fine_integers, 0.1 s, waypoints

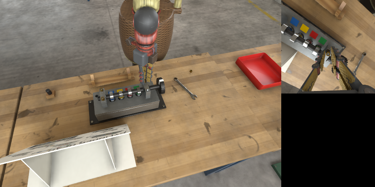R 550 56 147, 1 0 -100, -86 51 -1, 19. Base. Camera 1027 107 705, -57 -8 -82, -14 99 -1
55003,5636,14711,-15599,27202,-66,1903,0,0,0

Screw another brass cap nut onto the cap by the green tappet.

55023,5731,14731,-19380,24662,-109,5,60,26,0
